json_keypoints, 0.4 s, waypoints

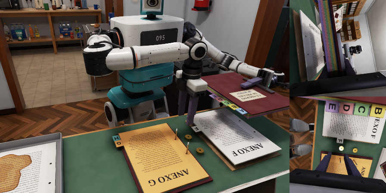R 444 -80 100, 0 0 -100, 98 -20 0, 52. L 479 197 155, 0 -100 1, 0 1 100, 37. Base. Camera 907 -564 536, -74 48 -48, 53 85 2
{"right": {"points": [444.3, -80.2, 219.6, 408.4, -73.0, 99.7, 479.4, -87.3, 99.4]}, "left": {"points": [478.5, 317.1, 154.6, 479.0, 197.3, 183.6, 478.8, 196.9, 127.0]}, "base": [0.0, 0.0, 0.000]}

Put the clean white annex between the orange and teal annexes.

{"right": {"points": [456.4, -30.5, 193.6, 421.5, -22.4, 73.5, 492.5, -36.8, 73.7]}, "left": {"points": [477.7, 316.9, 156.7, 478.1, 197.1, 169.6, 478.0, 196.7, 149.3]}}
